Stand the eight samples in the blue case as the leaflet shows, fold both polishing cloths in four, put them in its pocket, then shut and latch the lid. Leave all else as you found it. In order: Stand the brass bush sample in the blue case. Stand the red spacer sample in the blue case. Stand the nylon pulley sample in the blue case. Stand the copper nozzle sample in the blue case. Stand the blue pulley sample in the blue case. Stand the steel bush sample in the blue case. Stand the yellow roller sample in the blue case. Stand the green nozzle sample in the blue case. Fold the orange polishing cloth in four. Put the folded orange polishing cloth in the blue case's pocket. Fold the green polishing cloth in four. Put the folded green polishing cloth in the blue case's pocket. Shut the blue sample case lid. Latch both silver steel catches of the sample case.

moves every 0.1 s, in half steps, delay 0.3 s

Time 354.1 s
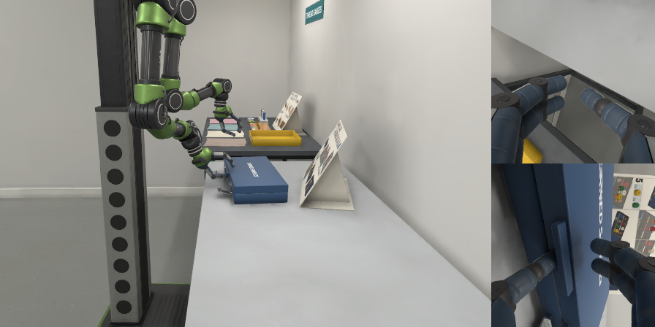C514 R482617686588546512545411506035t500474645i512526647m488526647e422548601 L488594786556583507420556477015t500517646i512485647m488484647e417549720

R484494496500500502500
R476490496500500504500
R470486496
R472486496500500504500
R476488496500500504500
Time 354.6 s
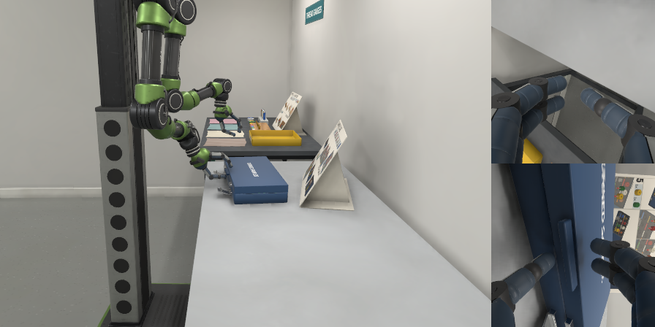C514 R479617685588546512546411506037t500472646i512526647m488526647e422547600 L488594786556583507420556477015t500517646i512485647m488484647e417549720

R484492496
hold
hold
hold
hold
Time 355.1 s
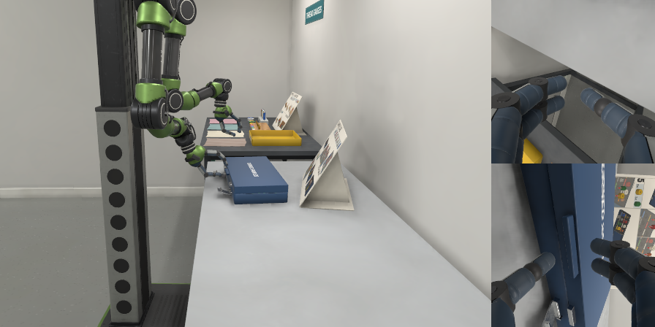C514 R475614685587548512548412506037t500472646i512526647m488526647e423547598 L488594786556583507420556477015t500517646i512485647m488484647e417549720

R498498498t500493500i500508500m500508500 L502500494t500508500i500492500m500492500
R496498496t500484500i500516500m500516500 L504500488t500516500i500483500m500484500
R494496492500500502500t500477500i500524500m500523500 L510500474500502500500t500524500i500476500m500477500
R492494488498500504500t500473500i500527500m500527500 L514502462502502500500t500527500i500473500m500473500
R490492484498500506500t500476499i500525499m500525499 L520502450502502500500t500528500i500472500m500472500
R488490482498500506500i500516499 L524504442502504500500t500526499i500473499m500473499
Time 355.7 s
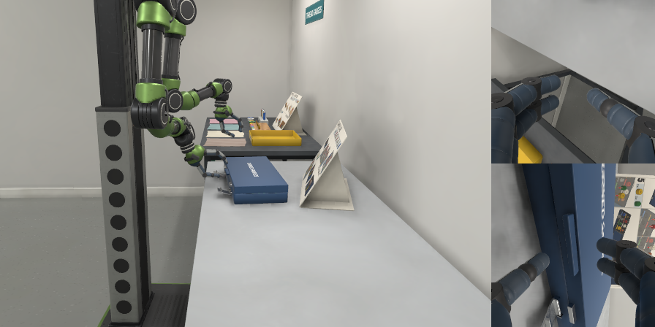C514 R474614684587549512548413506064t500459646i512540647m488539647e424547597 L489594784556583507420556477042t500531646i512471647m488471647e416549720

R488490480500500506500m500508499 L526504438502504500500i500481499m500481499
R488490478500502506500 L528504436502504500500
R490492476498502506500t500499500 L528504434502504500500
R490492476498500506500 L528504434502504500500
R492494476498500506500 L528504434502504500500
